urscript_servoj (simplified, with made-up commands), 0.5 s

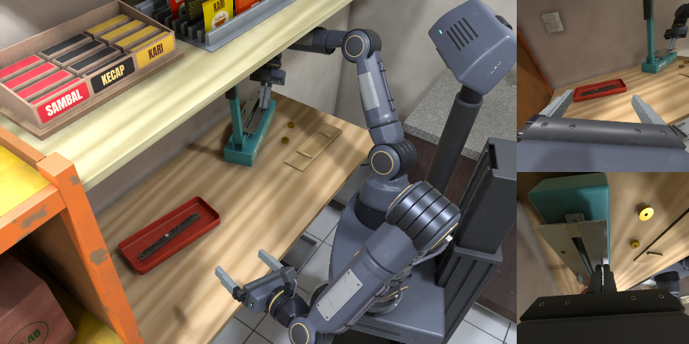R joints 29 31 7 64 10 91 67, 498 -359 109, 0 57 -82, -100 0 0, 3. L joints 42 -4 -14 133 76 76 20, 365 294 153, 81 -58 -13, -59 -76 -28, 110. Torso joints 434. Base. Camera 176 830 998, 20 -69 -70, -96 -28 0
right: servoj([0.5136, 0.5357, 0.1244, 1.1200, 0.1738, 1.5914, 1.1631])
right: rq_move(248)
left: servoj([0.7243, -0.0611, -0.2487, 2.3136, 1.3301, 1.3222, 0.3440])
left: rq_move(0)
set_torso([0.434])
set_base([0.000, 0.000, 0.0000])

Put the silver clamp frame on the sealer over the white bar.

right: servoj([0.5196, 0.5415, 0.1245, 1.1296, 0.1759, 1.5775, 1.1477])
right: rq_move(255)
set_base([0.000, 0.000, -0.0001])
